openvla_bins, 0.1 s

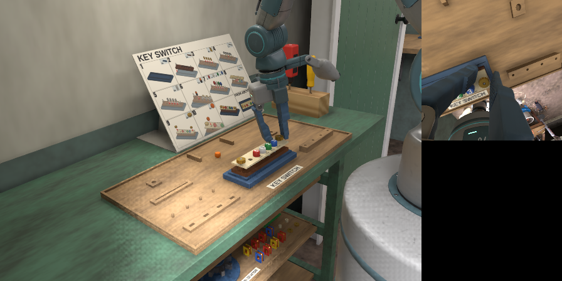R 184 -18 948, 23 88 42, 95 -29 8, 29. Camera 442, -6 -91 -40

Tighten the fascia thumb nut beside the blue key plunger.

127 128 129 128 118 124 82
